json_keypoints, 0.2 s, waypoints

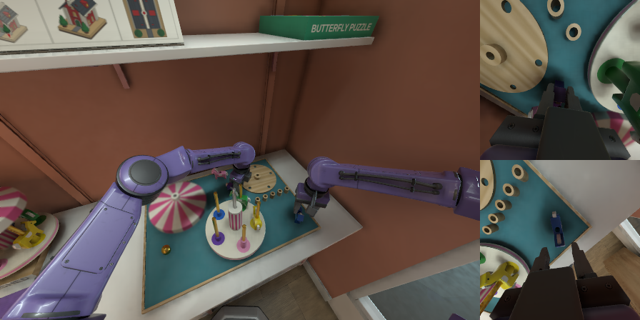R 452 -227 890, 0 0 -100, -24 -97 0, 45. L 596 18 842, 4 8 -100, -88 47 0, 25. Base. Camera 134 2 1427, 74 2 -67, 2 -100 0
{"right": {"points": [451.7, -227.7, 1010.3, 459.5, -195.8, 890.4, 443.7, -259.1, 890.2]}, "left": {"points": [591.1, 8.1, 961.4, 576.3, 28.4, 841.9, 615.9, 7.5, 841.9]}, "base": [0.0, 0.0, 0.000]}

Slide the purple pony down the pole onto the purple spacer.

{"left": {"points": [591.2, 8.1, 961.2, 581.4, 25.7, 841.8, 611.0, 10.1, 841.7]}, "base": [-0.1, 0.0, 0.000]}
